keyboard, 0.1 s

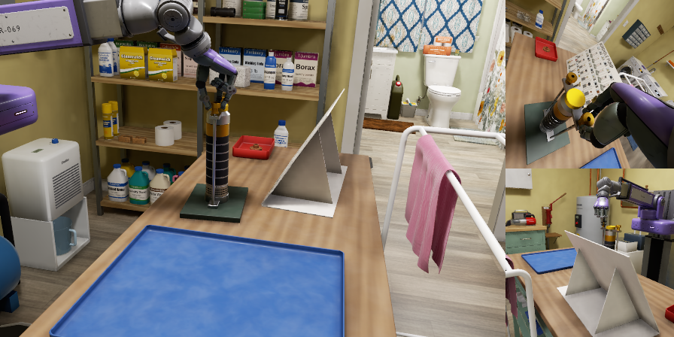R -78 218 1035, -1 100 0, 80 1 60, 19, tips 14 30 122, 24 63 123, 6 64 123, -8 29 64, -17 31 56. Base. Camera 503, 2 34 94, 100 -5 0

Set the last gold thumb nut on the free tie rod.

> e11 x15
